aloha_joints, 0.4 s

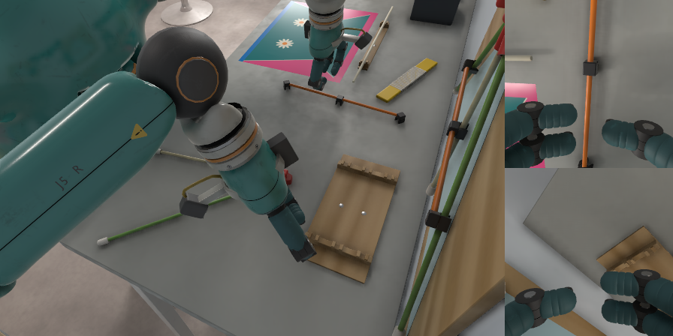R joints 111 67 -55 107 77 -91 -73, 596 -158 158, 41 6 -91, -68 68 -26, 17, tips 0 -18 130, 12 16 131, -12 16 131. L joints 105 77 -63 116 -91 102 -30, 481 265 67, 0 20 -98, -5 -98 -20, 17, tips 0 18 130, 12 -16 131, -12 -17 130. Torso joints 307. Base. Camera 675 -354 535, -36 54 -76, 88 47 -9
[1.825, 1.350, -1.092, 2.020, -1.581, 1.780, -0.528, 0.14, 0.000, 0.018, 0.130, 0.012, -0.016, 0.131, -0.012, -0.017, 0.130, 1.940, 1.168, -0.957, 1.872, 1.347, -1.590, -1.280, 0.13, 0.000, -0.018, 0.130, 0.012, 0.016, 0.131, -0.012, 0.016, 0.131, 0.307, 0.000, 0.000, 0.000]

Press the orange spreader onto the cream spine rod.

[1.771, 1.347, -1.110, 2.021, -1.635, 1.731, -0.544, 0.14, 0.000, 0.018, 0.130, 0.012, -0.017, 0.130, -0.012, -0.017, 0.131, 1.940, 1.168, -0.957, 1.874, 1.347, -1.590, -1.278, 0.14, 0.000, -0.017, 0.130, 0.012, 0.017, 0.131, -0.012, 0.017, 0.131, 0.307, 0.000, 0.000, 0.000]
